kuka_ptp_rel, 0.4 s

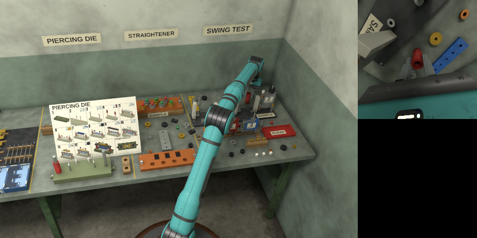R joints 36 35 59 0 86 -9, 817 -545 73, -1 1 -100, 45 89 0, 27. Base. Camera -709 157 1300, 73 -13 -67, -15 -99 3

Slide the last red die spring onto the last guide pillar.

PTP_REL {A1 -0.64, A2 -1.34, A3 -7.04, A4 0.00, A5 8.39, A6 0.66}
GRIP(0.8)
